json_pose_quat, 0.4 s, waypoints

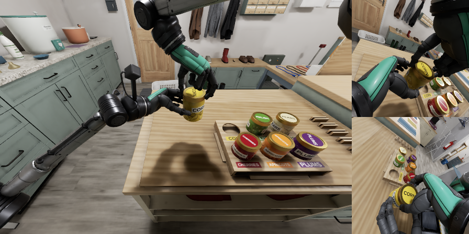R 510 -58 245, -2 -2 -100, -24 -97 3, 64, tips 21 8 125, 23 86 126, 5 86 125, -10 43 56, -22 41 51. L 506 -34 202, 2 -93 -38, -100 -1 -1, 76, tips 13 -5 124, 21 -95 126, 5 -96 125, -12 -95 122, -28 -91 109. Base. Head 0 30. Camera 179 0 435, 75 0 -67, 0 -100 0
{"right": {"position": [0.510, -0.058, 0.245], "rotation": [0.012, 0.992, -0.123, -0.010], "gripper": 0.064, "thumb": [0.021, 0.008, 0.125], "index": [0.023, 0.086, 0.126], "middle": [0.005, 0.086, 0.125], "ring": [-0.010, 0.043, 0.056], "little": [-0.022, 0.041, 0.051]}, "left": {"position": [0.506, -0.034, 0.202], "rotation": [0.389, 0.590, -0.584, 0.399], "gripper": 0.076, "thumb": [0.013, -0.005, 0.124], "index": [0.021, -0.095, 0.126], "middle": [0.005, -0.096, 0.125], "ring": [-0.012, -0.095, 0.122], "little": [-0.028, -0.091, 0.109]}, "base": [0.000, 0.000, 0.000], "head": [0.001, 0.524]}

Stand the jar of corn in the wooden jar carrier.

{"right": {"position": [0.512, -0.074, 0.246], "rotation": [0.012, 0.998, -0.066, -0.005], "gripper": 0.048, "thumb": [0.018, 0.042, 0.119], "index": [0.021, 0.070, 0.125], "middle": [0.006, 0.070, 0.122], "ring": [-0.011, 0.043, 0.056]}, "left": {"position": [0.505, 0.028, 0.203], "rotation": [0.388, 0.593, -0.581, 0.402], "gripper": 0.096, "thumb": [0.014, 0.012, 0.123], "index": [0.021, -0.105, 0.124], "middle": [0.005, -0.106, 0.125], "ring": [-0.012, -0.107, 0.122], "little": [-0.028, -0.104, 0.103]}}
